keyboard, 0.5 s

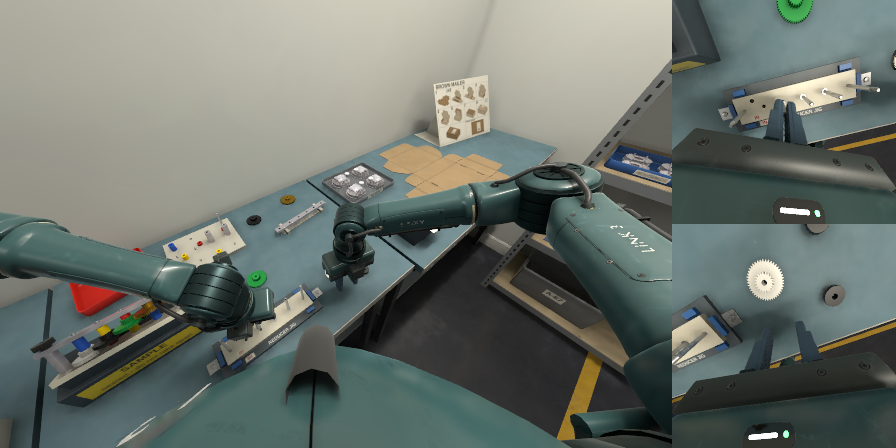R 28 505 305, 0 100 0, 89 0 45, 33. L -171 469 196, -6 97 23, 97 0 23, 4. Base. Camera 543, 0 70 72, 100 0 0

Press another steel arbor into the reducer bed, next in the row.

L> f8 w1 e16 x4
